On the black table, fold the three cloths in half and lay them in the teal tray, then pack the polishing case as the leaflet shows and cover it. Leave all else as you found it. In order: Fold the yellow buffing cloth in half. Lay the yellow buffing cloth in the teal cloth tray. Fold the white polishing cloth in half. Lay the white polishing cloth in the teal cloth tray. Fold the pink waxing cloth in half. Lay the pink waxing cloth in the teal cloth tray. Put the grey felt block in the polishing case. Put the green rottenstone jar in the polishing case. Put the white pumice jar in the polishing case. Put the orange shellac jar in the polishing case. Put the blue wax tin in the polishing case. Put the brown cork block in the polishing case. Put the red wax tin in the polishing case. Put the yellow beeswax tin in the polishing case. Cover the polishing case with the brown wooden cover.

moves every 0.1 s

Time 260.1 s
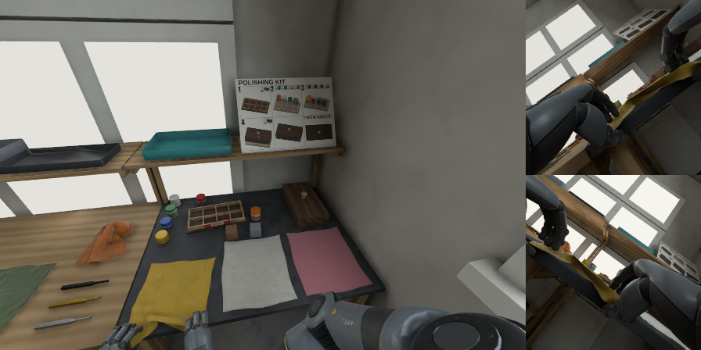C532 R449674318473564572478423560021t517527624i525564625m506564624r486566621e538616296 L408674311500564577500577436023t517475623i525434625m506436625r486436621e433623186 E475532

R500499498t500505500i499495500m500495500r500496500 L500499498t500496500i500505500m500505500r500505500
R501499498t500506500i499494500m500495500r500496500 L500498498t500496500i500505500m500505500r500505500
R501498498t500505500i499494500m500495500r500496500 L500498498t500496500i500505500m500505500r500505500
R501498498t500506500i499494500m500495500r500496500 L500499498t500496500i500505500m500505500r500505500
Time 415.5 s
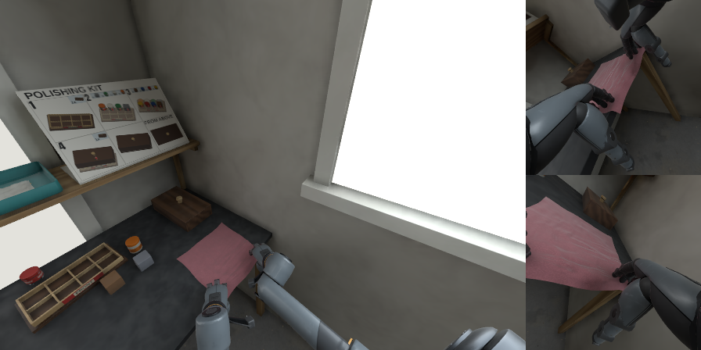C532 R497675370496598518460482590096t517487622i529606623m506607625r482607621e564626269 L468675332493599512523513404096t516513622i529394623m506393624r482393621e411609243 E475532

hold
hold
hold
hold
hold
hold
Lm500512502
Rm500489502
hold
Rm500489503
hold
hold
hold
hold
hold
Rm500490501
hold
hold
hold
Lm500512503
hold
Rm500490501
hold
hold
hold
Lm500512501
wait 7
R502504498499498500500t500511502i499490502m500496501r501494500 L501503497500499499500t500496502i499509502m500504501r500505500
R503501498500497502500t500517502i499485502m500498501r501489500 L502500497503497499500t500490502i499515502m500501501r501510500
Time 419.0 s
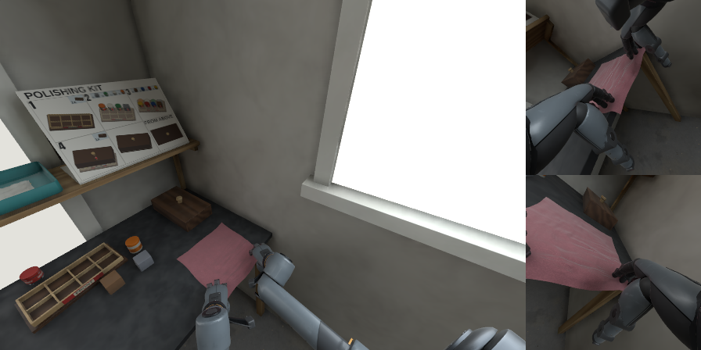C532 R497675370495598518460482590096t517489622i529604624m506607624r482606621e565626269 L469675331494599513523514404096t517513622i529397624m506393625r482395621e411609243 E475532

R503498499501495503500t500517501i498484501m500499500r501487500 L502497499505496499500t500487502i499515501m500499500r501512500
R503496500502494503500t500512500i500496501m500501500r501487500 L502495501506496500500t500488501i499511500r501512500
R502496502503494504500i500497501m500495500r500496500 L502496502507495500500i500503499m500499499r501512500
R502497503504494505500i500498500m500498500r500498500 L502498502508495501500i500504500r500505500
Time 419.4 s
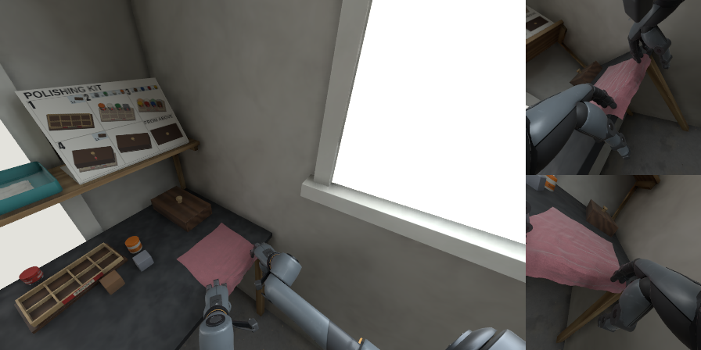C532 R498674370489597521454476585075t517508623i528593625m506605625r483591621e570624269 L469673332493597522529523407079t517498625i527412625m506393625r484411621e413612241 E475532

R502500503505493505500i499492499m500494499r500495500 L502500504508495502500r500504500
R502502504506493505500i500498499m500490499 L504502506508495502500t500497498
R502503506507492505500i500497500m500488500 L505504507509495503500t500502500i500502500m500503500r500498500
R500504508508492506500i500498500m500487500 L505505508509495504500t500492501i500506500m500507501r500498500
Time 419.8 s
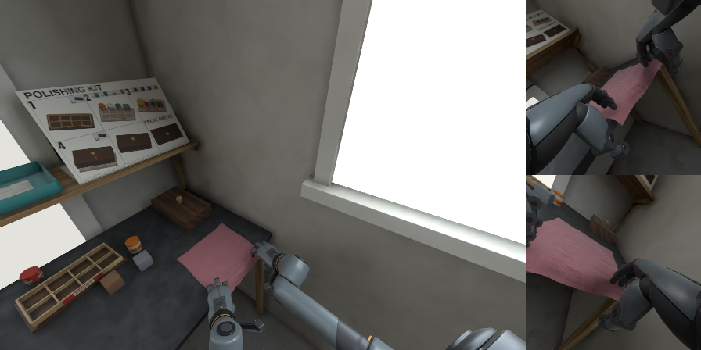C532 R498674372479594528447465577065t517508623i527587625m506593624r484586621e575623270 L471673335488594533535535413075t517496624i527415625m506394624r484413621e418614241 E475532

R500504509508492506500t500509500i499493500m500500501 L505505510509495504500t500496500i500499500m500505500r500501500
R500505509508491506500t499500500i500499500m500499500 L504505511509494504500t500499499i500498500m500508500r500503500
R501505508508491506500t500501500i500499500m500498500 L505506510509494505500t500501499m500511500e521503511
R501505508508492507500t500496500i500502500m500495500 L505506509508495505500t500500499m500512500
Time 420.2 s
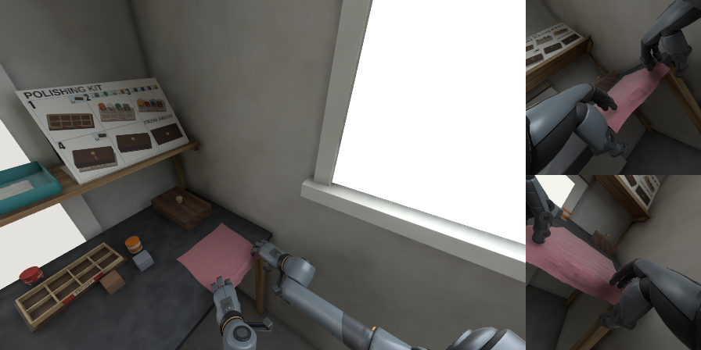C532 R498676376467588535441452565059t516511624i527584625m506589625r484586621e578620275 L472676339478587544540549422066t517493624i527415625m506404625r484414621e427616244 E475532

R501505508508491508500m500496500 L504505509509495505500t500499500i500501500m500502500
R501505508508491508500 L503505507509494505500t501487500i500506500m500501500
R502504507507491508500 L503505506509494506500t500499500i500499500m500502500
R503504506506491508500 L502505506509494506500t500502500i500498500m500505500
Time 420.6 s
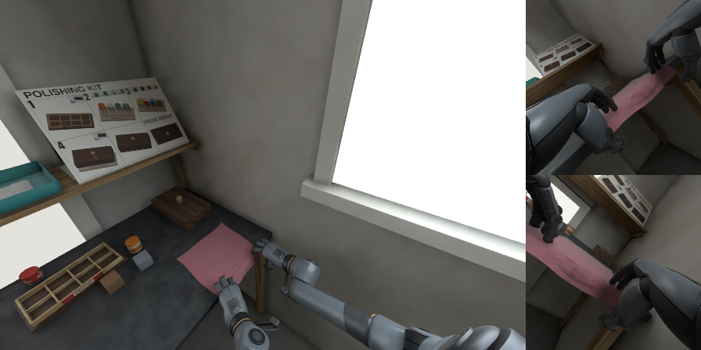C532 R498677379453578540440438551059t517509624i527585625m506585625r484586621e579617282 L473677343468579553541562433055t517486624i527418625m506410625r484415621e438617248 E475532

R503504506506492508500 L501504505508495505500m500505500
R502503506505494507500 L500503505507496505500
R499501505504496505500 L497502505505498504500m500502500
R496500505503498504500 L495500505504499503500t500501500
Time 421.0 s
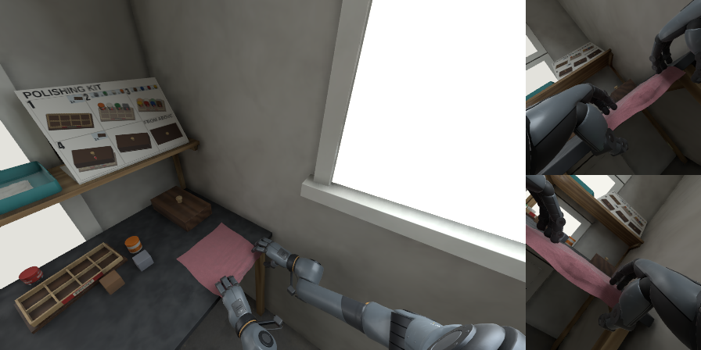C532 R498678382441570541443429540059t517509624i527585625m506585625r484586621e575615289 L473678345459570558540571443059t517491624i527415625m506414625r484415621e447617250 E475532

R493500505502500503500 L492499505503500502500
R490499506501500503500 L491499506502500501500
R490499506501500502500 L490499506502500501500
R491499506 L491498505
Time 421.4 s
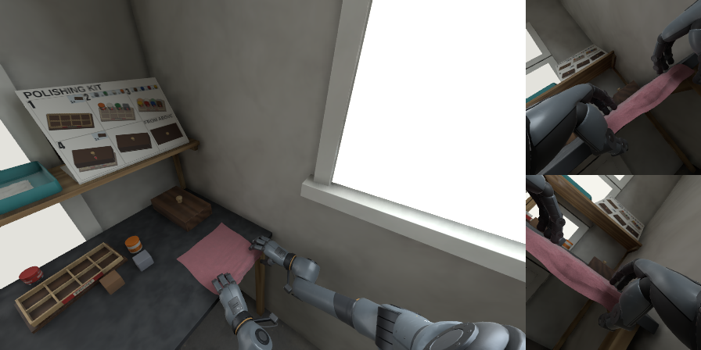C532 R494678385438566542446425538059t517509624i527585625m506585625r484586621e570616292 L469678348457567561539575446060t517491624i527415625m506415625r484415621e448616251 E475532

R494500503 L494499503
hold
hold
hold
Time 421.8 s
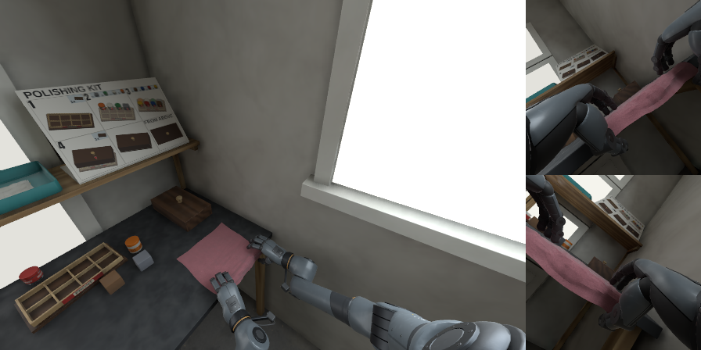C532 R493678386438566542446425538059t517509624i527585625m506585625r484586621e569616292 L468677349457566561538575446060t517491624i527415625m506415625r484415621e447616251 E475532

R502499500501500501500t500503500i500497500m500497500r500497500 L500499500501500501500t500497500i500502500m500503500r500503500
R503497501502500502500t500505500i500495500m500495500r500495500 L501498500502500502500t500495500i500505500m500505500r500505500
R502497501m500495500r500495500 L501497500m500505500r500505500
R500497501t500504500i500495500m500495500r500495500 L500497500t500496500i500505500m500505500r500505500
